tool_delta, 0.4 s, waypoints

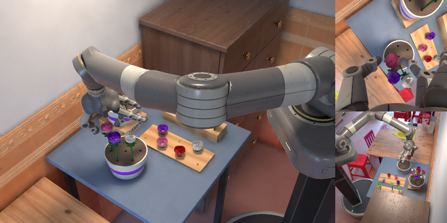R -204 840 913, 2 98 19, 93 -8 36, 51, tips 0 -38 176, 30 124 157, 0 36 178, -30 122 160. Base. Camera 1827, 0 65 76, 100 0 0

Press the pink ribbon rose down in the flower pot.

R500502500500500500498t500502500i500500500m500498500r500504496 B500500500
